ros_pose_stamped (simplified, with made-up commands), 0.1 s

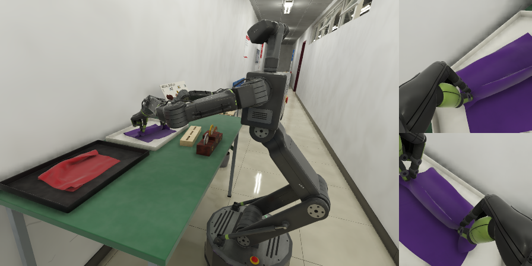R 625 11 834, 8 16 -98, 98 18 11, 0, tips 16 38 124, 16 52 126, 6 45 63, -10 43 56, -22 42 51. L 647 182 834, 9 -15 -98, -99 10 -10, 0, tips 15 -39 126, 16 -53 126, 6 -45 63, -10 -43 56, -22 -42 51. Base. Camera -123 1083 1235, 39 -86 -33, -90 -43 6
right_pose: {position: {x: 0.6252, y: 0.0114, z: 0.8336}, orientation: {x: -0.636, y: -0.767, z: -0.087, w: 0.020}}
right_gripper: {position: 0.0000}
right_thumb: {thumb_x: 0.0156, thumb_y: 0.0382, thumb_z: 0.1244}
right_index: {index_x: 0.0165, index_y: 0.0521, index_z: 0.1258}
right_middle: {middle_x: 0.0063, middle_y: 0.0450, middle_z: 0.0630}
right_ring: {ring_x: -0.0099, ring_y: 0.0429, ring_z: 0.0558}
right_little: {little_x: -0.0218, little_y: 0.0417, little_z: 0.0507}
left_pose: {position: {x: 0.6470, y: 0.1816, z: 0.8341}, orientation: {x: 0.666, y: -0.741, z: 0.086, w: 0.020}}
left_gripper: {position: 0.0000}
left_thumb: {thumb_x: 0.0147, thumb_y: -0.0389, thumb_z: 0.1258}
left_index: {index_x: 0.0163, index_y: -0.0530, index_z: 0.1260}
left_middle: {middle_x: 0.0063, middle_y: -0.0451, middle_z: 0.0627}
left_ring: {ring_x: -0.0100, ring_y: -0.0428, ring_z: 0.0560}
left_little: {little_x: -0.0219, little_y: -0.0417, little_z: 0.0509}
base: {forward: 0.0000, left: 0.0000, turn_left: 0.000}

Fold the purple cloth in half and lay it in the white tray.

right_pose: {position: {x: 0.6240, y: 0.0106, z: 0.8182}, orientation: {x: -0.637, y: -0.766, z: -0.073, w: 0.034}}
right_gripper: {position: 0.0005}
right_thumb: {thumb_x: 0.0158, thumb_y: 0.0507, thumb_z: 0.1205}
right_index: {index_x: 0.0185, index_y: 0.0387, index_z: 0.1213}
right_ring: {ring_x: -0.0103, ring_y: 0.0425, ring_z: 0.0558}
right_little: {little_x: -0.0214, little_y: 0.0415, little_z: 0.0510}
left_pose: {position: {x: 0.6458, y: 0.1808, z: 0.8196}, orientation: {x: 0.668, y: -0.740, z: 0.074, w: 0.036}}
left_thumb: {thumb_x: 0.0161, thumb_y: -0.0552, thumb_z: 0.1204}
left_index: {index_x: 0.0188, index_y: -0.0384, index_z: 0.1208}
left_middle: {middle_x: 0.0063, middle_y: -0.0446, middle_z: 0.0631}
left_ring: {ring_x: -0.0101, ring_y: -0.0424, ring_z: 0.0562}
left_little: {little_x: -0.0215, little_y: -0.0416, little_z: 0.0510}
